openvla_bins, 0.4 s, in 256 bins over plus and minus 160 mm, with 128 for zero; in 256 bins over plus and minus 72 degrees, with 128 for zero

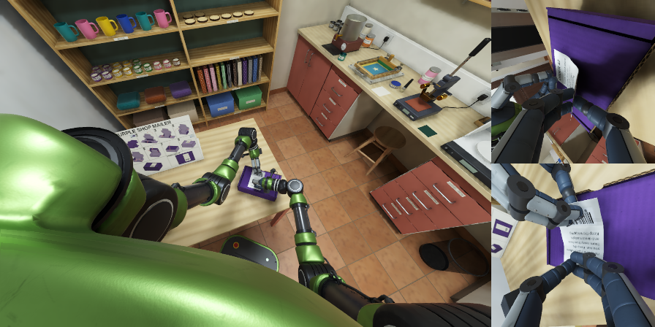R 58 114 906, -48 12 87, 83 40 40, 0, tips 0 -4 144, 12 5 146, -12 5 147. L 75 49 941, 22 95 21, 23 -26 94, 0, tips 0 7 145, 12 -5 146, -12 -6 146. Base. Camera 1747, 0 -50 -87

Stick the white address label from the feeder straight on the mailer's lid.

128 133 143 128 128 128 0 128 128 128 128 128 128 128 128 128 128 128 128 128 128 128 0 128 128 128 128 128 128 128 128 128 128 128 128
